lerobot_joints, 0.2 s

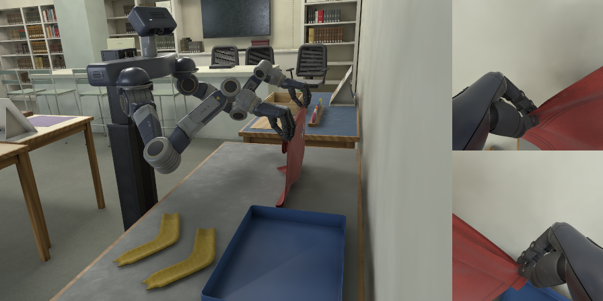R joints 41 67 -56 97 31 -76 35, 630 -212 264, 37 0 -93, 93 0 37, 0, tips 14 37 125, 22 50 126, 4 52 126, -12 47 122, -27 49 110. L joints 35 62 -45 97 27 -81 27, 630 212 276, 37 0 -93, -93 0 -37, 1, tips 16 -36 125, 22 -52 126, 6 -51 126, -13 -48 122, -28 -49 109. Torso joints 549. Base. Camera 813 -1307 599, -32 89 -32, 94 32 -5
{"right_j1.pos": 41.3, "right_j2.pos": 66.7, "right_j3.pos": -55.9, "right_j4.pos": 96.9, "right_j5.pos": 30.8, "right_j6.pos": -75.8, "right_j7.pos": 34.5, "right_grip.pos": 0, "right_thumb_x.pos": 14.0, "right_thumb_y.pos": 37.4, "right_thumb_z.pos": 124.7, "right_index_x.pos": 22.4, "right_index_y.pos": 50.4, "right_index_z.pos": 125.7, "right_middle_x.pos": 3.9, "right_middle_y.pos": 51.5, "right_middle_z.pos": 126.3, "right_ring_x.pos": -12.4, "right_ring_y.pos": 47.3, "right_ring_z.pos": 122.0, "right_little_x.pos": -27.2, "right_little_y.pos": 49.3, "right_little_z.pos": 109.6, "left_j1.pos": 35.3, "left_j2.pos": 62.0, "left_j3.pos": -45.1, "left_j4.pos": 96.6, "left_j5.pos": 26.6, "left_j6.pos": -80.5, "left_j7.pos": 26.8, "left_grip.pos": 1, "left_thumb_x.pos": 16.5, "left_thumb_y.pos": -35.8, "left_thumb_z.pos": 125.2, "left_index_x.pos": 21.7, "left_index_y.pos": -52.0, "left_index_z.pos": 126.2, "left_middle_x.pos": 6.0, "left_middle_y.pos": -51.0, "left_middle_z.pos": 125.9, "left_ring_x.pos": -12.6, "left_ring_y.pos": -48.0, "left_ring_z.pos": 122.5, "left_little_x.pos": -27.6, "left_little_y.pos": -48.8, "left_little_z.pos": 109.2, "t1.pos": 549.4, "forward.pos": 0.0, "left.pos": 0.0, "turn_left.pos": 0.0}

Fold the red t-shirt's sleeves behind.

{"right_j1.pos": 39.8, "right_j2.pos": 68.0, "right_j3.pos": -55.4, "right_j4.pos": 93.7, "right_j5.pos": 31.8, "right_j6.pos": -75.5, "right_j7.pos": 33.7, "right_grip.pos": 0, "right_thumb_x.pos": 19.3, "right_thumb_y.pos": 72.8, "right_thumb_z.pos": 106.5, "right_index_x.pos": 18.5, "right_index_y.pos": 29.9, "right_index_z.pos": 115.5, "right_middle_x.pos": 4.9, "right_middle_y.pos": 40.1, "right_middle_z.pos": 120.0, "right_ring_x.pos": -12.4, "right_ring_y.pos": 47.3, "right_ring_z.pos": 122.0, "right_little_x.pos": -27.1, "right_little_y.pos": 49.3, "right_little_z.pos": 109.6, "left_j1.pos": 34.1, "left_j2.pos": 63.2, "left_j3.pos": -44.7, "left_j4.pos": 93.5, "left_j5.pos": 27.2, "left_j6.pos": -80.0, "left_j7.pos": 26.2, "left_grip.pos": 0, "left_thumb_x.pos": 19.5, "left_thumb_y.pos": -72.8, "left_thumb_z.pos": 107.2, "left_index_x.pos": 19.1, "left_index_y.pos": -30.4, "left_index_z.pos": 116.6, "left_middle_x.pos": 5.1, "left_middle_y.pos": -40.2, "left_middle_z.pos": 120.1, "left_ring_x.pos": -12.4, "left_ring_y.pos": -46.9, "left_ring_z.pos": 122.0, "left_little_x.pos": -27.6, "left_little_y.pos": -48.8, "left_little_z.pos": 109.2, "t1.pos": 549.4, "forward.pos": -0.1, "left.pos": 0.0, "turn_left.pos": 0.0}
